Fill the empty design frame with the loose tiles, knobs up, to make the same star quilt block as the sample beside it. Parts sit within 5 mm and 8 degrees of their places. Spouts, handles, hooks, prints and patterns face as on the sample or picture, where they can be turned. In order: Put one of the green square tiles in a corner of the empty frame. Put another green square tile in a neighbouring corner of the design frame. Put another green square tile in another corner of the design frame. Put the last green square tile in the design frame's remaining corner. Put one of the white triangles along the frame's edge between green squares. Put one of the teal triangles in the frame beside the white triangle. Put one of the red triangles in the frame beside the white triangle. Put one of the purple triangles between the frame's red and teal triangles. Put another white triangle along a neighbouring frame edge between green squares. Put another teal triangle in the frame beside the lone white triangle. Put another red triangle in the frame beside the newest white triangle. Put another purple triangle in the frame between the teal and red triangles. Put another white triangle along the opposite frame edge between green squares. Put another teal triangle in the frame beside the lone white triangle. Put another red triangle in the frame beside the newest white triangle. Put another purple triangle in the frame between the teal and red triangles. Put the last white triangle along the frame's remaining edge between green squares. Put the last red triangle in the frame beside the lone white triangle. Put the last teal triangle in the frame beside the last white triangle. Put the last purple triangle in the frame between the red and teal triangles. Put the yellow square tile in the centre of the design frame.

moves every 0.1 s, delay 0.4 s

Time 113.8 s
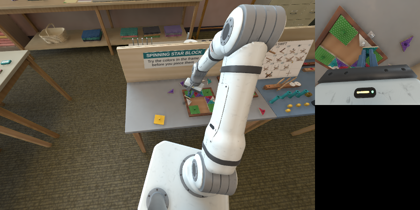C556 R566673384500600500418500557009e560540330

R500499500
hold
hold
R500504500
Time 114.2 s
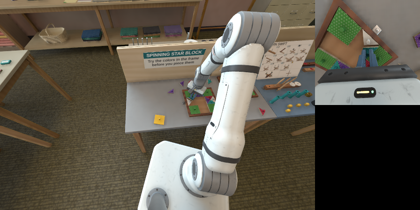C556 R568679384500600500420500559009e562543333

R500509500
R498510501
R497507501
hold
hold
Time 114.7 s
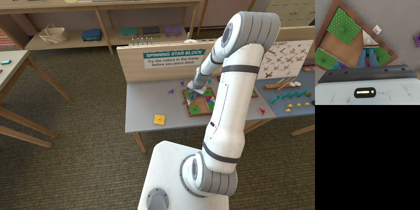C556 R568680384500600500419500559009e562544334

hold
R500500500500500500513
hold
hold
